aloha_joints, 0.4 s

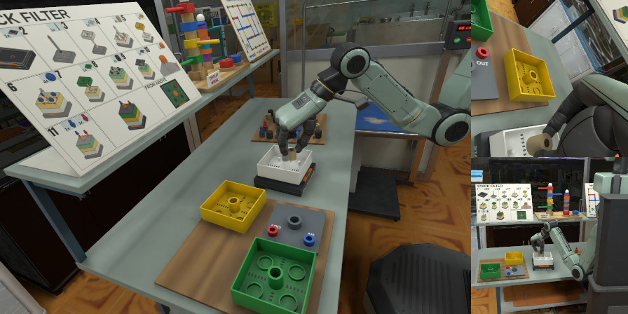R joints -35 16 116 -4 -91 -17, 548 317 132, 20 -14 -97, 69 72 4, 10, tips 20 35 149, 21 73 151, 8 54 76, -14 51 68. Torso joints 676. Base. Camera 316 914 494, 50 -70 -50, -85 -52 -12
[-0.619, 0.288, 2.029, -0.078, -1.597, -0.297, 0.09, 0.020, 0.035, 0.149, 0.021, 0.073, 0.151, 0.008, 0.054, 0.076, -0.014, 0.051, 0.068, 0.676, 0.000, 0.000, 0.000]

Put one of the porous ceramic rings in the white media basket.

[-0.615, 0.257, 1.951, -0.070, -1.523, -0.288, 0.00, 0.021, 0.044, 0.147, 0.022, 0.065, 0.148, 0.008, 0.054, 0.076, -0.014, 0.051, 0.068, 0.676, 0.000, 0.000, 0.000]
